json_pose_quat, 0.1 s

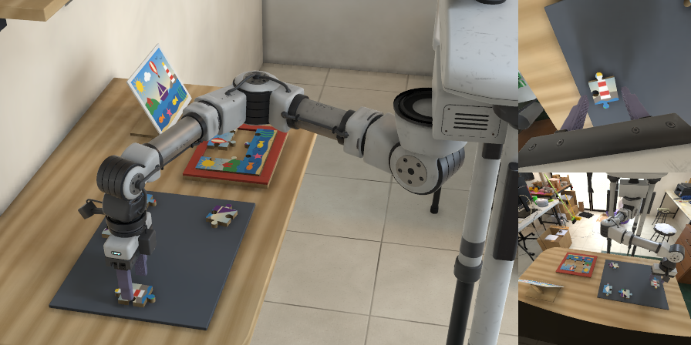R 745 176 46, 0 1 -100, -7 -100 -1, 59. Base. Camera 312 1278 1030, 15 -83 -54, -99 -17 -2
{"arm": {"position": [0.745, 0.176, 0.046], "rotation": [0.004, -0.999, 0.037, 0.000], "gripper": 0.059}, "base": [0.000, 0.000, 0.000]}

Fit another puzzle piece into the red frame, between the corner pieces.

{"arm": {"position": [0.745, 0.178, 0.034], "rotation": [-0.001, -0.999, 0.037, -0.002]}}
